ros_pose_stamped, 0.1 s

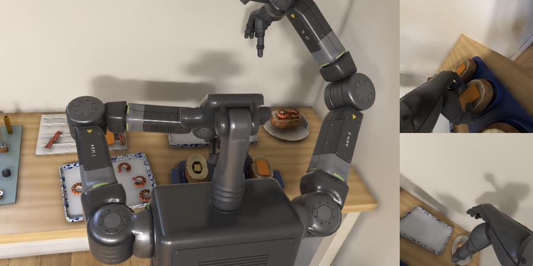R 560 -203 1227, 0 0 -100, 100 0 0, 96, tips 15 -12 123, 21 106 124, 4 106 125, -13 107 122, -28 104 102. L 364 -131 914, 22 -3 -97, 11 99 0, 22, tips 17 -21 107, 17 -71 108, 6 -45 65, -10 -42 58, -22 -41 52. Base. Camera -430 213 1732, 74 -22 -63, -19 -98 11
right_pose: {position: {x: 0.5597, y: -0.2028, z: 1.2267}, orientation: {x: -0.707, y: -0.707, z: 0.001, w: 0.001}}
right_gripper: {position: 0.0960}
right_thumb: {thumb_x: 0.0149, thumb_y: -0.0120, thumb_z: 0.1231}
right_index: {index_x: 0.0211, index_y: 0.1056, index_z: 0.1242}
right_middle: {middle_x: 0.0039, middle_y: 0.1063, middle_z: 0.1253}
right_ring: {ring_x: -0.0125, ring_y: 0.1067, ring_z: 0.1216}
right_little: {little_x: -0.0281, little_y: 0.1044, little_z: 0.1022}
left_pose: {position: {x: 0.3637, y: -0.1312, z: 0.9142}, orientation: {x: 0.054, y: 0.992, z: -0.007, w: 0.114}}
left_gripper: {position: 0.0223}
left_thumb: {thumb_x: 0.0169, thumb_y: -0.0206, thumb_z: 0.1071}
left_index: {index_x: 0.0170, index_y: -0.0709, index_z: 0.1083}
left_middle: {middle_x: 0.0063, middle_y: -0.0449, middle_z: 0.0646}
left_ring: {ring_x: -0.0097, ring_y: -0.0416, ring_z: 0.0577}
left_little: {little_x: -0.0217, little_y: -0.0413, little_z: 0.0524}
base: {forward: 0.0000, left: 0.0000, turn_left: 0.000}

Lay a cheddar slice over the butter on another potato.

right_pose: {position: {x: 0.5595, y: -0.2029, z: 1.2268}, orientation: {x: -0.707, y: -0.707, z: 0.001, w: 0.001}}
left_pose: {position: {x: 0.3640, y: -0.1312, z: 0.9145}, orientation: {x: 0.054, y: 0.992, z: -0.007, w: 0.114}}
left_gripper: {position: 0.0246}
left_thumb: {thumb_x: 0.0164, thumb_y: -0.0192, thumb_z: 0.1072}
left_index: {index_x: 0.0161, index_y: -0.0740, index_z: 0.1083}
left_middle: {middle_x: 0.0063, middle_y: -0.0439, middle_z: 0.0696}
left_ring: {ring_x: -0.0097, ring_y: -0.0416, ring_z: 0.0597}
left_little: {little_x: -0.0207, little_y: -0.0393, little_z: 0.0544}
